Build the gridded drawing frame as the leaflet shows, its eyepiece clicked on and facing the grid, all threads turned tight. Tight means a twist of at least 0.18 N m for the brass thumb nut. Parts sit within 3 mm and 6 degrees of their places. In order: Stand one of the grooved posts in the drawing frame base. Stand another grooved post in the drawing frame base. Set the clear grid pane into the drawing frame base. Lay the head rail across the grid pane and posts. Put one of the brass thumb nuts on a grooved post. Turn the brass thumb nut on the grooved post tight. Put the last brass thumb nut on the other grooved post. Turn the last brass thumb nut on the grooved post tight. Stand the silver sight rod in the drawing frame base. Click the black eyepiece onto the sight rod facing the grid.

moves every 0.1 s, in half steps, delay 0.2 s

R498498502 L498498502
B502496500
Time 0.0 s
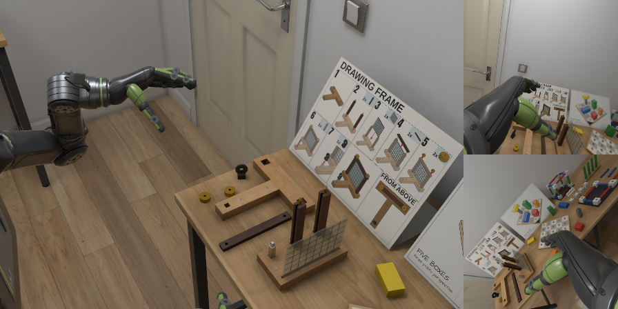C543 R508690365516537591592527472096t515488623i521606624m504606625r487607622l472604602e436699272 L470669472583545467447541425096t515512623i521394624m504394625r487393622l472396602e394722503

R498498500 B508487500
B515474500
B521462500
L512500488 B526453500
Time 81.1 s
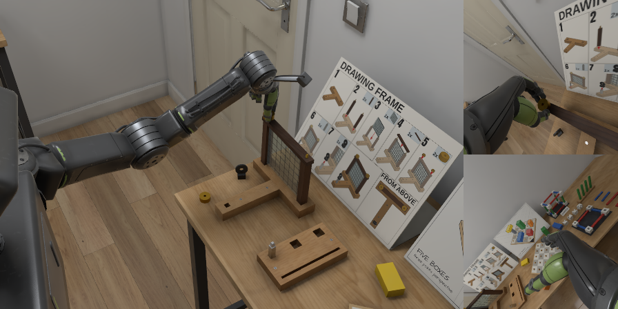C543 R542676335516537591592527473096t515488623i521606624m504606625r487607622l472604602e469685243 L521714521500600500471500404023t517471624i524433625m506434625r490460562l479461557e450692469

L498498500500608500500r500500497l500500498
L498498500500606498500l500500498
L500498500500598498500t499488497i499506499m500506498
L500498498498564498500t500496499i500502499m500502499r500500501l500500501
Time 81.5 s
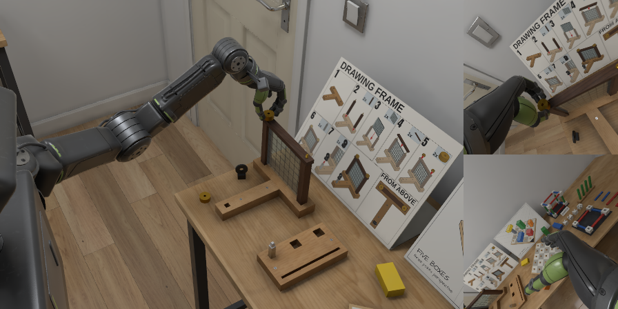C543 R542676336516537591592527472096t515488623i521606624m504606625r487607622l472604602e469685243 L521714522499600500407499463022t517471624i524434625m505435625r490460559l479460553e439692477

L498498498498520498500t500501500i500499500m500499500
L498498498500462498500t500503500i500497500m500497500e498532488
L496498499500414500500t500504500i500496500m500496500
L496498499500394500500
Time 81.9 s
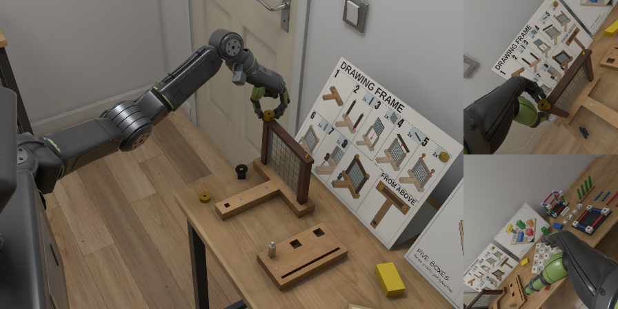C543 R542676336516537591592527472096t515488623i521606624m504606625r487607622l472604602e469685243 L521714522499600500402499478026t517474624i524432625m505433625r491460560l479460554e440690477

L498498500500390500500i500499500m500498500r500500501l501500501
L500498498500392500500t499502500r500500503l500500502
L500496500500392500500t498495500i500504500m501505500r500500506l500501505
L500496500500390500500m501505500
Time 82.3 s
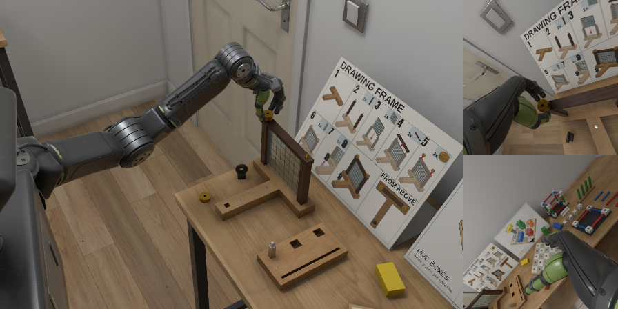C543 R541676336516537591592527472096t515488623i521606624m504606625r487607622l472604602e469685243 L521714521500600499439499421032t517476624i524429625m505430625r491460560l479460555e442695474

L498496498502400502500i500504500
L496496497502434502500t500497499i499501500
L496496499502478502500t502490497i499504499m500504498r499499498l500500498
L496498501500538500500t503483495i499507498m500508497r500500497
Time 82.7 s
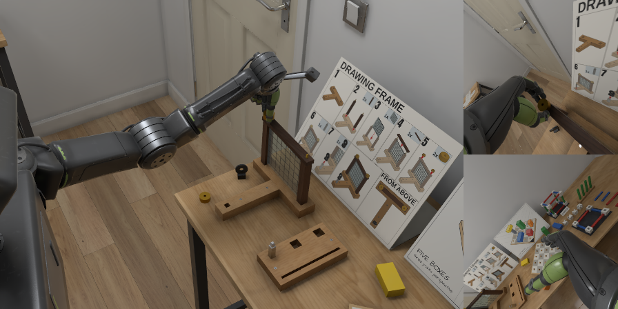C543 R542676335516537591592527472096t515488623i521606624m504606625r487607622l472604602e469685243 L521714521500600499508499400025t515473625i524433625m506433626r491460566l479461559e455689466

L496498501500586500500t502483495r500500497l501500497
L496498501500606500500t501483495i499509498m499509497r500500497
L498498502500610500500r500500497l501499498
L498498500500610498500r500500497l500500498
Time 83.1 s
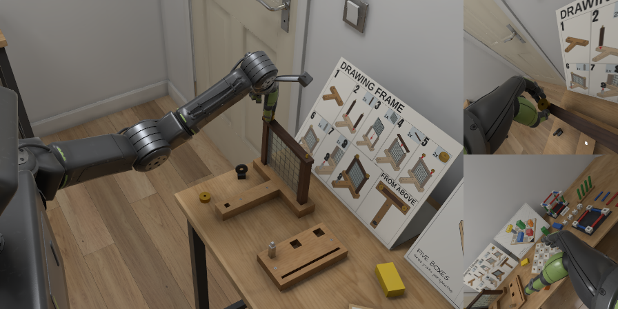C543 R542676335516537591592527473096t515488623i521606624m504606625r487607622l472604602e469685243 L521714521499600500473500404022t516471624i524433625m506434625r490460563l479461557e451692468

L498496500500610498500r500500497l500500498
L498496500500610498500
L498496500500600498500t500483495r500499498l500499498
L498496500500560498500
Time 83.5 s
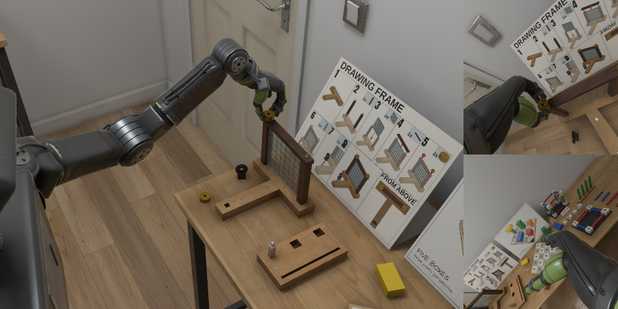C543 R542676336516537591592527472096t515488623i521606624m504606625r487607622l472604602e469685243 L521714521499600500408499462022t516471624i524434625m505435625r490460559l479460554e440693476

L500496498500522498500
L498496498t499486496i499507498m501506497r499499498l500499498
Lt498489497i499506498m501505498
Lt499492498i499504499m500504499r500499499l500500499
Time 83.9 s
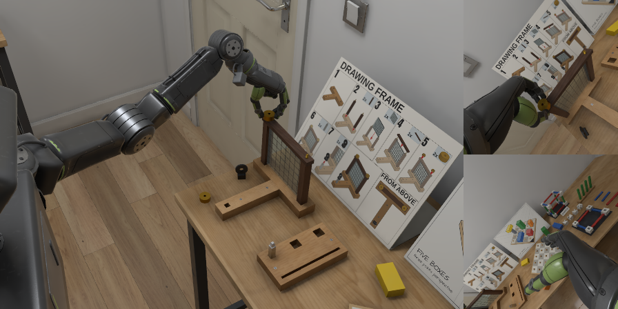C543 R542676336516537591592527472096t515488623i521606624m504606625r487607622l472604602e469685243 L521714522499600501401499488022t516471624i524434625m505435625r490459558l479459552e441689477

L498496500498506498500t500498500i500501500m499502500r501500501l500501501
L498496500498500500500t501501500i500499500m499499500
L496498499498460500500t501503500i500497500m500497500r500501501
L496498499500418500500t500504500i500496500m500496500
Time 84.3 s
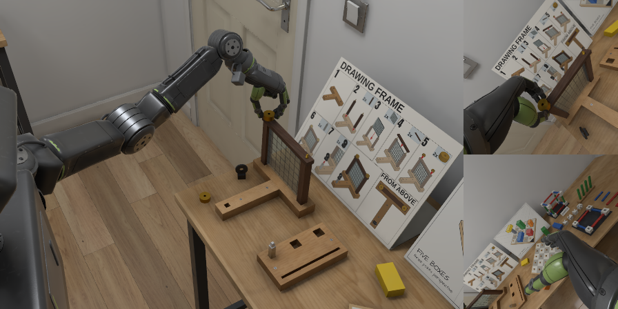C543 R542676336516537591592527472096t515488623i521606624m504606625r487607622l472604602e469685243 L521714522500600500400500490024t516472624i524433625m505434626r491458557l478459552e441688477

L496500499500398500500
L500498498500392500500i500499500
L500498498500390500500t500501500r500500503l501500502
L500496498500390500500t499495500i500505500m501505500r500501509l501501508
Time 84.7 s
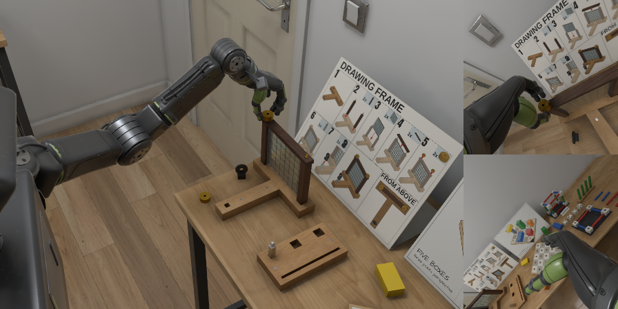C543 R541676336516537591592527472096t515488623i521606624m504606625r487607622l472604602e469685243 L520714522500600499423500436031t516476624i524429625m505430626r490459558l478460552e440695475

L498498498500392502500l501501507
L498496498500398502500i500505500
L498496498502430502500t501496499i499502500m500502499r499499500
L498496498502474502500t502488497i499504499m500506498r500500498l500500498
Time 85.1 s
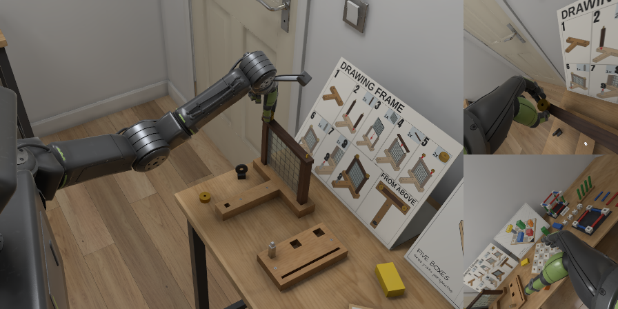C543 R542676335516537591592527472096t515488623i521606624m504606625r487607622l472604602e469685243 L521714522501600499492499400026t514473625i524433626m506433626r491460566l479461559e451693468

L496498501500532500500t503482494i499507497m500509496r500500497
L496498501498582500500t503483495r500500497l501500497
L493498503500604500500t502482495i499510497m500510496r500500497
L496498501500608500500t500483495r500500497l501500498e435528540
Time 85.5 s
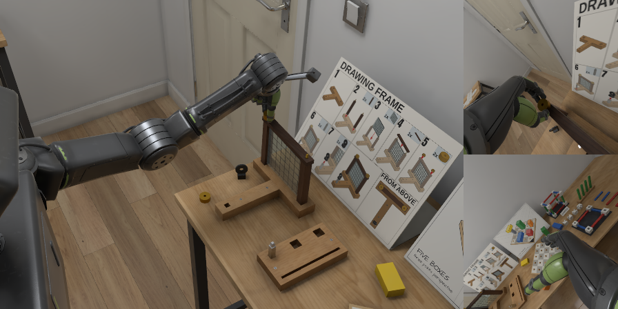C543 R542676335516537591592527472096t515488623i521606624m504606625r487607622l472604602e469685243 L521714521500600500495500400022t516471624i524434625m506434625r490460564l479461558e455689465

L498498500500610500500r500500497l500500498
L498496500500610498500i498509498r500500497l500500498
L498498500500610498500
L500496500500604498500t500487497i499507499m499507498l500500499
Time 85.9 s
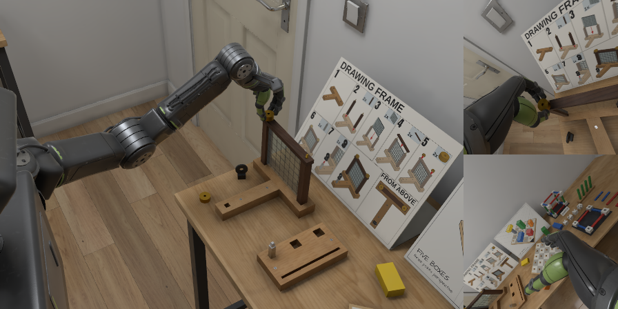C543 R541676336516537591592527472096t515488623i521606624m504606625r487607622l472604602e469685243 L521714521499600500425499434022t516471624i524434625m507434625r490460560l479461555e442696473

L500496498498572498500t500496499i500502499m500502499r500500501
L498496498498528498500t500501500i500499500m500499500l500500501
L498498500500468500500t500503500i500497500m501497500
L498498500500420500500t500504500i500496500m500496500
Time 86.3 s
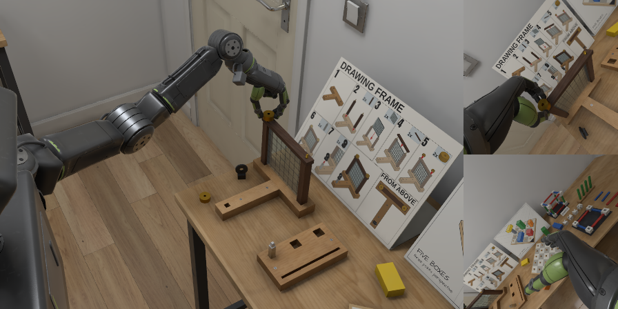C543 R542676336516537591592527472096t515488623i521606624m504606625r487607622l472604602e469685243 L521714522500600499401500489023t516472624i524434625m506434625r491461559l479461554e441688478

L496498497500398500500
L498498498500394500500i500499500
L500498500500392500500t500501500m500499500r500500502l500500502
L500498500500392500500t499495500i500504500m500505500r499499506l500500505
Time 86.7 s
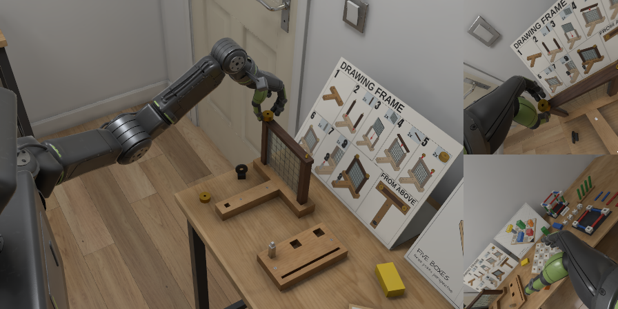C543 R541676336516537591592527472096t515488623i521606624m504606625r487607622l472604602e469685243 L520714522500600499422499437031t516476624i524430625m506430625r491460560l479461555e440695476

L498496500500390500500t499495500i500505500
L498496498500396502500
L498496498502428502500t500496499i499502499m500501499
L496496497502468502500t502489497i499504499m500505498r500500497l501500498
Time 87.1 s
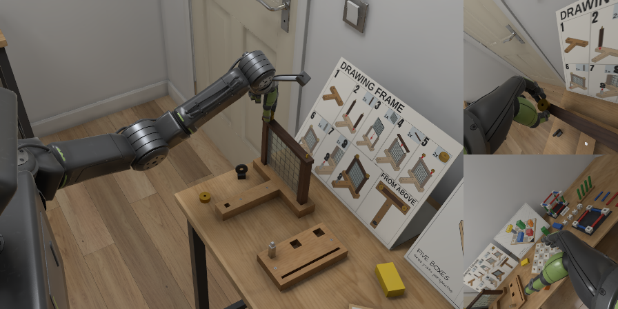C543 R542676336516537591592527472096t515488623i521606624m504606625r487607622l472604602e469685243 L521714522501600499491499400025t515473624i524433625m506433626r490460566l478461559e450693469

L494498501500526500500t503482495i499507498m500508496
L496498501500578500500i499507498m499509496l501500497
L493498503500602500500i499508498m499510497r500500497l501500497
L496498501500608500500t499484495
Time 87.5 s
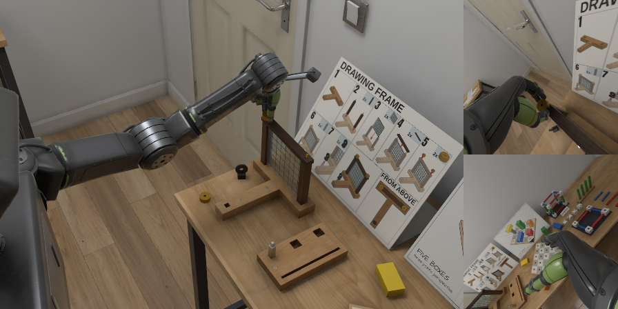C543 R542676335516537591592527472096t515488623i521606624m504606625r487607622l472604602e469685243 L521714521501600500496500400022t516471624i524434625m506433625r490460563l479461558e455689466

L498498500500610500500r500500497l500500498
L500498500500610500500r500499497l500500498
L498498500500610500500
L498496500498606498500t498484495r500499497l500499498
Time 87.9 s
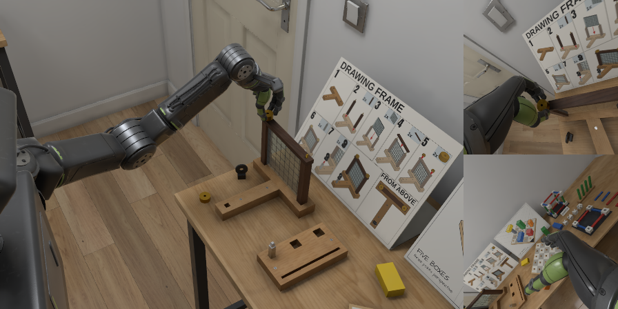C543 R541676336516537591592527472096t515488623i521606624m504606625r487607622l472604602e469685243 L521714521499600500426499432021t517471624i524435625m505434625r490460560l479460555e442696473

L498496500499570496500
hold
L498496500500504498500t498487496i499506498r500499499l500499499
Lt498490497i499504499m501507497
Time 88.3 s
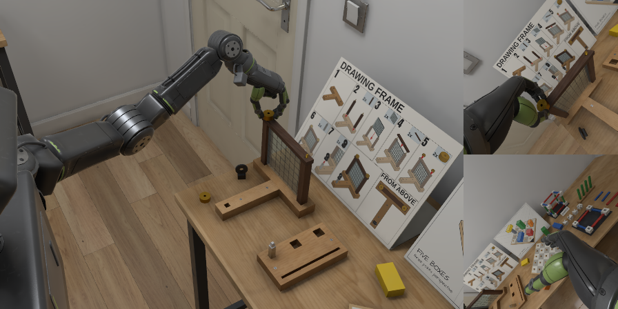C543 R542676336516537591592527472096t515488623i521606624m504606625r487607622l472604602e469685243 L521714521500600500401500486021t516471624i524435625m505433626r490459557l478459552e441689477

L498496500500502500500t498492498m501506498
L498498500500506500500t500497499i500501500m500502499
Lt501500500i500499500m499499500r500501500l500501501
L498498500500470502500t500502500i500497500m499497500
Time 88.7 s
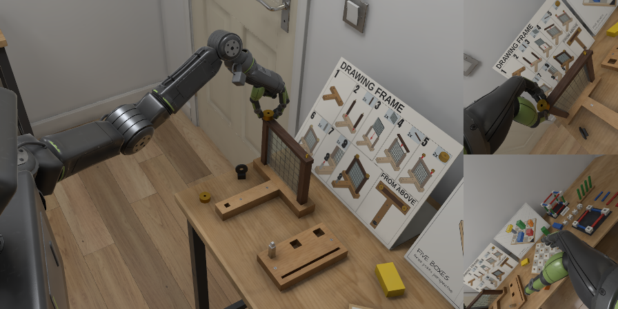C543 R542676336516537591592527472096t515488623i521606624m504606625r487607622l472604602e469685243 L521714522500600500401500488022t516472624i524435625m506433626r490458557l478459552e441689478

L498498500500426502500t500503500i500495500m500496500
L498500500500400500500t500503500m500497500
L498498498500394500500i500498500
L498498498500392500500
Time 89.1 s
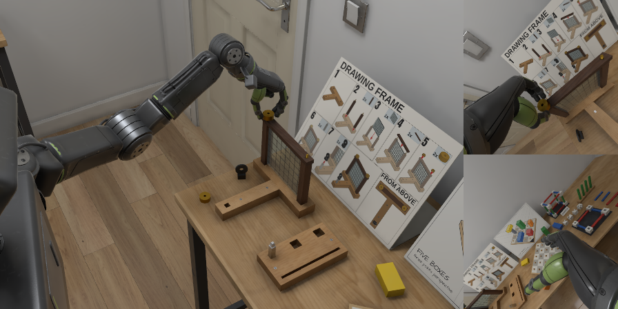C543 R542676336516537591592527472096t515488623i521606624m504606625r487607622l472604602e469685243 L521714522499600500410499456029t516474624i524431625m505430626r490459557l478460552e440692477

L500498500500392500500t499497500i500503500m501504499r500501509l501501507
L500498500500392502500t499496500i500504500m501506499
L498496498500394502500i500504500m501505500
L496496497502422502500i499500500m500501500
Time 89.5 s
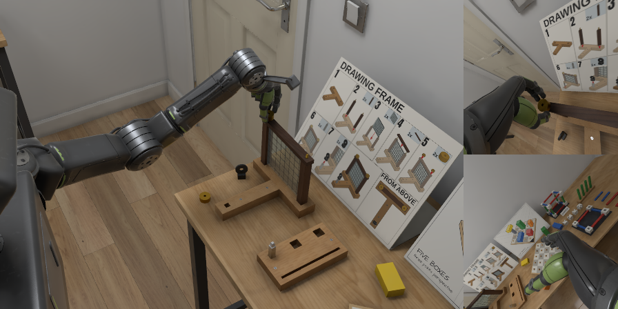C543 R542676336516537591592527472096t515488623i521606624m504606625r487607622l472604602e469685243 L521714522500600499469499405028t516474624i524432625m506431625r490460562l478461556e446695471

L496496497502464502500t501491498i499503499m500503499r500499499l500500499
L496498499500522500500t502484495i499506498m500506497r500500497l501500497
L496498501498574500500t503483495i499508498m500507497
L495498503500602500500t502483495i499509498m499509497r500500497l501499497e431544542
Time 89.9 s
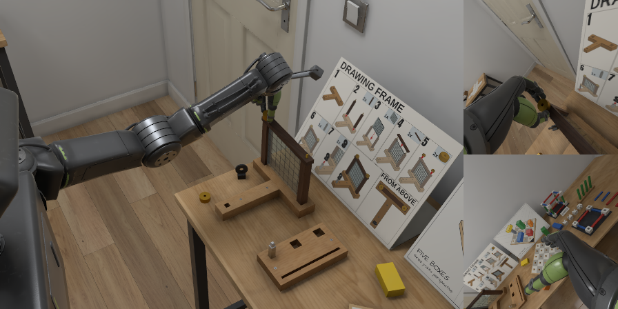C543 R542676335516537591592527472096t515488623i521606624m504606625r487607622l472604602e469685243 L521714521500600500511500401024t515472624i524433625m506433625r490460565l478461559e457686465

L496498501500608500500r500500497
L498498500500610500500t499484496r500500497l500500498
L498498500500610500500m500507497r500500497l500500498
L498498500500610498500
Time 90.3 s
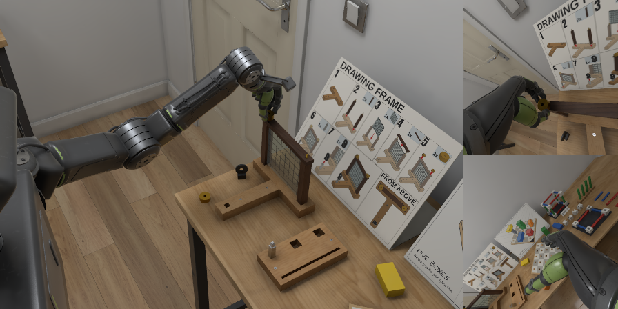C543 R541676336516537591592527473096t515488623i521606624m504606625r487607622l472604602e469685243 L521714522499600500442499418022t517471624i524433625m505434625r490460561l479460555e445695472

L498498500498608498500t499486496i499508498m501506498r500500498l500500498
L500496500498578498500t500494498i499503499m500503499r499500500l501500500
L500496500500538498500t500501500i500499500m500499500r500500501l500500501
L498498498500480498500t500503500i500497500m499497500
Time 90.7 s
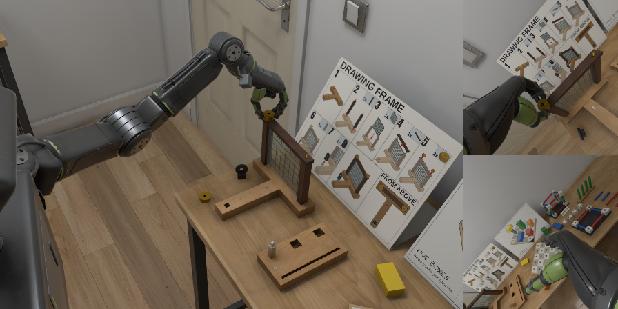C543 R542676336516537591592527472096t515488623i521606624m504606625r487607622l472604602e469685243 L521714522499600500402499482022t517471624i524433625m506434625r490460558l479460553e440690477

L496498497500428500500t500504500i500496500m500496500
L496498499500402500500
L498498498500394500500t500502500i500499500r500500501l500500501
L500498498500392500500t499502500r500500502l501501502
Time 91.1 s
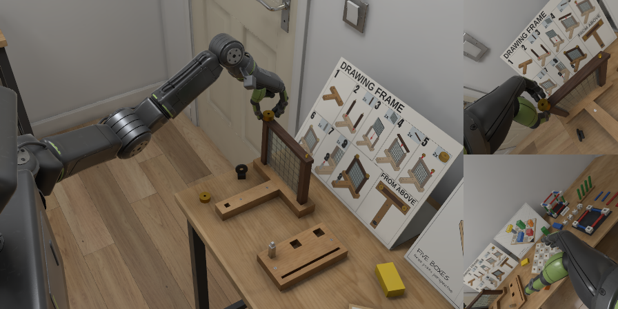C543 R542676336516537591592527472096t515488623i521606624m504606625r487607622l472604602e469685243 L521714522499600500409499458030t517475624i524430625m505431625r491460559l478460554e439692477

L500498500500390500500t498498500i500502500m501502500r500500506l500501506
L500498500500390500500t498496500i500504500m501504500
L498496498500392500500t499496500i500504500m501504500l500500503
L496496497502420500500t500497500i500504500m500503500
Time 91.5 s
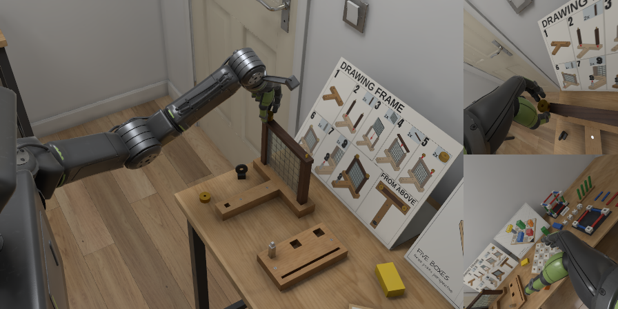C543 R542676336516537591592527472096t515488623i521606624m504606625r487607622l472604602e469685243 L521714522500600499467499406030t515475624i524430625m506431625r491460564l479461558e446694471

L496496497502460502500t501496499i499501499m500501499
L496498501500516502500t502489497i499503499m500504498r500500498l500500497
L498498502498570500500t502482495i499506498m500507497r500500497l501500497
L495498503500600500500t501484495i499507498
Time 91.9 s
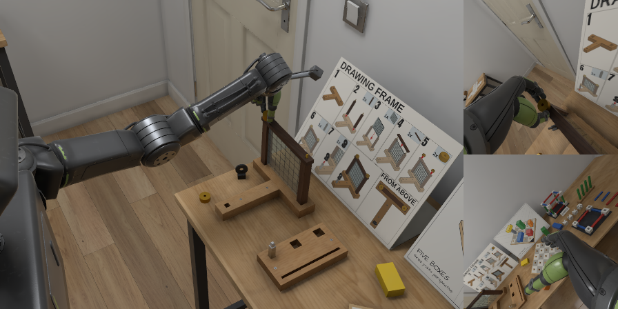C543 R542676335516537591592527472096t515488623i521606624m504606625r487607622l472604602e469685243 L521714521500600500506500400024t515472624i524433625m506433625r491460565l479461559e456688466

L496498501500608500500i499509498m499508498r500500497l501499497
L496498499500610500500
L498498500500610500500r499500497l500500498
L500498500500610498500r499500497l500500498
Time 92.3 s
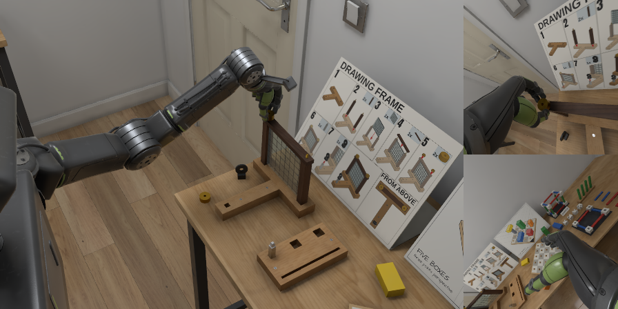C543 R541676336516537591592527473096t515488623i521606624m504606625r487607622l472604602e469685243 L521714522499600499444499417022t516470623i524433625m506434625r491460562l479460555e445695471

L500496500498608498500
L498496500498576498500t499485495r500499498l500499498
L498496498500534498500
L498496498500508498500
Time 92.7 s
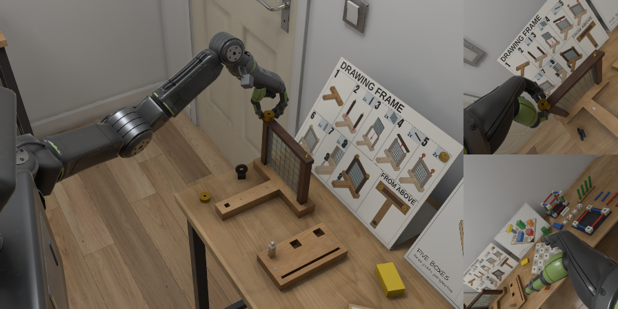C543 R542676336516537591592527472096t515488623i521606624m504606625r487607622l472604602e469685243 L521714522499600500402499480022t516471624i524434625m505434625r490460559l479460553e440691477

Lt500485496r500499499l500499499
Lt500486496i499507498
L496496499500504500500t500494499i499503500m500503499
L496496499500508500500t500501500i500499500m500499500r500501501l500501501
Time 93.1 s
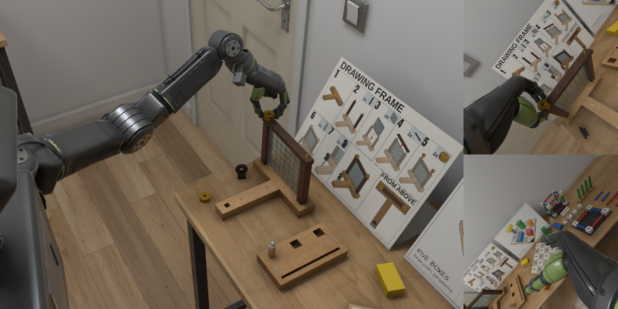C543 R542676336516537591592527472096t515488623i521606624m504606625r487607622l472604602e469685243 L521714522500600500401500488022t515471624i524434625m505434625r490459557l478459552e441688478

L498496500500478500500t500502500i500497500m500497500
L498496500500432500500t500503500i500497500m500496500
L498498498500404500500m500498500
L498498498500394500500i500499500m500499500
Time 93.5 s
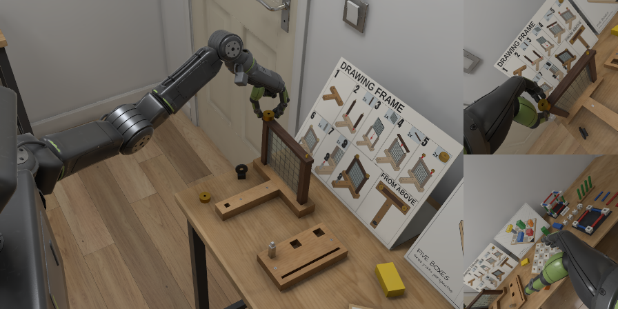C543 R542676336516537591592527472096t515488623i521606624m504606625r487607622l472604602e469685243 L521714522499600500403499477027t515473624i524431625m505432625r490460558l478459552e441689478

L498498498500392500500
L500498498500392500500i500501500m501501500r500500503l501501503
L500498498500390500500t500496500i500504500m501504500r500500508l501501507
L498498498500390500500i500504500
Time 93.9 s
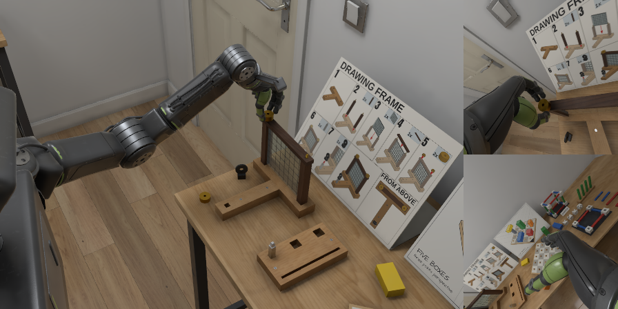C543 R541676336516537591592527472096t515488623i521606624m504606625r487607622l472604602e469685243 L521714522500600500447500415030t515475624i524430625m505431625r490460558l478460553e442695473

L496496497500416500500t500499500i500501500m500501500
L496496497500454502500t501495499i499502499m500502499r500499500
L496498501500510502500t502488497i499506499m500505498r500500497l500500497
L496498501500566500500t502483495i499508498m500508497
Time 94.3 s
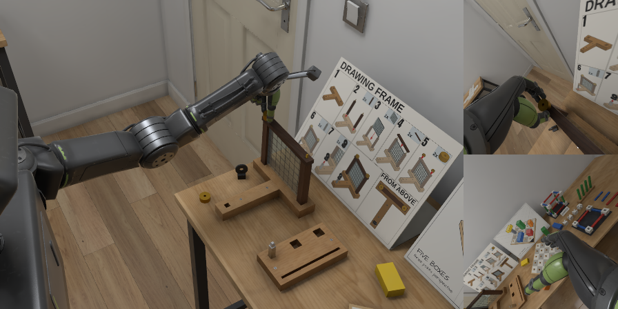C543 R542676335516537591592527472096t515488623i521606624m504606625r487607622l472604602e469685243 L521714521501600500514500401025t515473624i524433625m506433625r490460566l479461559e457686465

L495500503500598500500r500500497l501500497e431550542
L496498501500608500500t500486497i499508498r500500497l501499498
L498498500500610500500t500485496i499509498m499508498r500500497l501499498
L498498500500610500500m499508497r500500497l500500498
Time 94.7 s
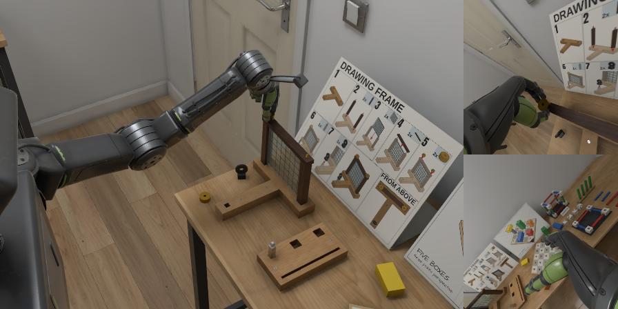C543 R541676335516537591592527473096t515488623i521606624m504606625r487607622l472604602e469685243 L521714522500600500464500407022t516471624i524433625m506434625r490460562l479460556e449693469

L498498500500608498500t500484495r500500497l500500498
L498498500498606498500l500500498
L500498500498586498500t500492498i499504499m500504499r500500499l500500499
L500498498500548498500t501500500i500499500m500500501r500500501l500500501
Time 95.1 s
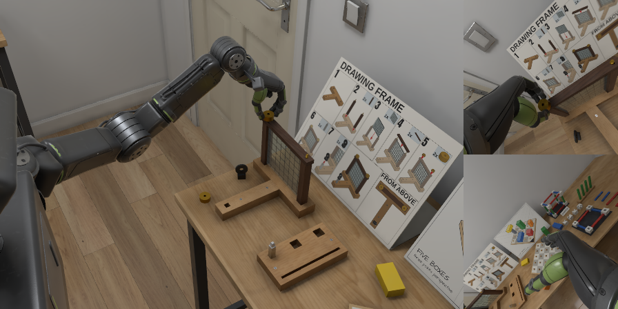C543 R542676336516537591592527472096t515488623i521606624m504606625r487607622l472604602e469685243 L520714522499600500405499470022t516471624i524434625m505435625r491460558l479460553e440691477

L498498498500496498500t500502500i500498500m500498500
L498498500500442500500t500504500i500496500m500496500
L496498499500408500500r500500501
L498498498500396500500m500497500
